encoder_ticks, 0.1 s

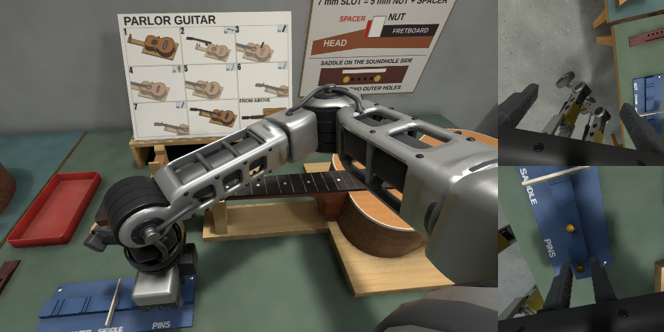R joints 78 21 -96 116 -104 86 31, 319 -23 860, 0 0 -100, 91 -42 0, 24. L joints 148 90 -126 135 -74 105 -92, 269 328 1033, 0 -1 -100, 65 -76 0, 110. Torso joints 399. Base. Head -30 41. Camera 113 -42 1280, 65 -38 -66, -50 -87 0
2940,2285,961,3365,865,3029,2396,24,3736,3073,612,3587,1210,3244,999,110,399,0,0,2048,1706,2515

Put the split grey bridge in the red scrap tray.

2947,2286,967,3369,874,3035,2397,24,3736,3073,612,3587,1210,3244,999,110,399,0,0,2048,1706,2515
